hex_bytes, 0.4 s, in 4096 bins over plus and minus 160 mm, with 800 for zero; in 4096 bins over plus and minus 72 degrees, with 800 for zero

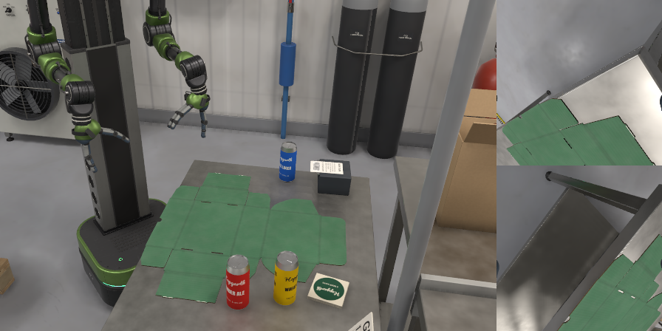R -470 809 1396, 47 86 20, 65 -50 57, 126, tips 0 -75 146, 12 74 147, -12 74 147. L -218 809 1583, -33 86 -39, 73 50 46, 126, tips 0 75 145, 12 -74 147, -12 -74 147. Base. Camera 943, 1 52 85, 100 -1 0

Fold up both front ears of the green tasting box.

7FC7FC8018008008000008008008008008008008008008007FC7FE8038008008000008008008008008008008008008009E4336933
